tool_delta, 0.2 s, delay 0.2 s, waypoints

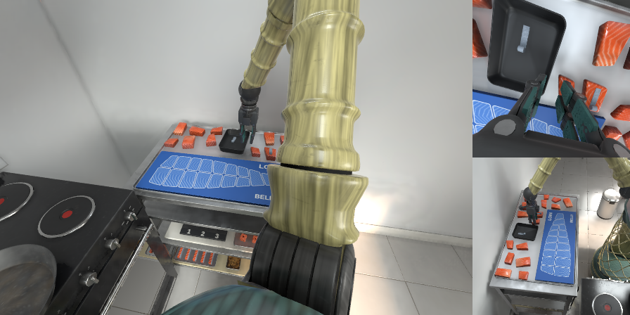R 50 536 761, 0 100 0, 98 0 -22, 29. Base. Head -59 40. Camera 625, 0 66 75, 100 1 0

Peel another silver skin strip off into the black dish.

R449596495500500502521 B500500500
